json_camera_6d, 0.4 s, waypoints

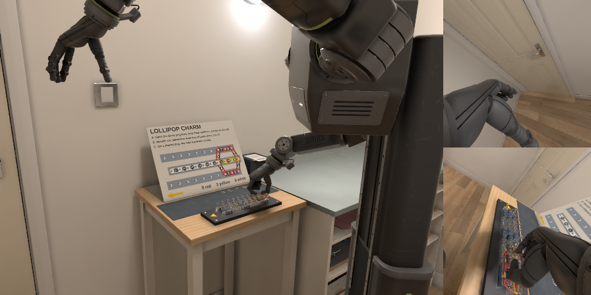R 136 173 1104, -1 97 23, -100 1 -8, 5, tips 14 27 90, 15 53 92, 6 36 63, -8 34 56, -18 33 50. L -281 -144 619, -1 97 23, 100 3 -7, 81, tips 13 10 103, 18 -89 104, 3 -89 105, -11 -90 102, -24 -88 86. Base. Camera 466, 1 -97 -23
{"right": {"position": [0.136, 0.173, 1.104], "rotation": [0.085, 0.229, -0.970, -0.996, 0.011, -0.085], "gripper": 0.005, "thumb": [0.014, 0.027, 0.090], "index": [0.015, 0.053, 0.092], "middle": [0.006, 0.036, 0.063], "ring": [-0.008, 0.034, 0.056], "little": [-0.018, 0.033, 0.050]}, "left": {"position": [-0.281, -0.144, 0.619], "rotation": [0.079, -0.227, 0.971, 0.997, 0.027, -0.074], "gripper": 0.081, "thumb": [0.013, 0.010, 0.103], "index": [0.018, -0.089, 0.104], "middle": [0.003, -0.089, 0.105], "ring": [-0.011, -0.090, 0.102], "little": [-0.024, -0.088, 0.086]}, "base": [0.000, 0.000, 0.000]}

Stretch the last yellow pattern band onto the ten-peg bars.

{"right": {"position": [0.134, 0.149, 1.103], "rotation": [0.262, 0.225, -0.938, -0.965, 0.049, -0.257], "gripper": 0.005, "thumb": [0.014, 0.027, 0.090], "index": [0.014, 0.052, 0.092], "middle": [0.006, 0.036, 0.063], "ring": [-0.008, 0.034, 0.056], "little": [-0.018, 0.033, 0.050]}, "left": {"position": [-0.281, -0.144, 0.619], "rotation": [0.079, -0.226, 0.971, 0.997, 0.027, -0.075], "gripper": 0.081, "thumb": [0.013, 0.010, 0.103], "index": [0.018, -0.089, 0.104], "middle": [0.003, -0.089, 0.105], "ring": [-0.011, -0.090, 0.102], "little": [-0.024, -0.088, 0.086]}, "base": [0.000, 0.000, 0.000]}
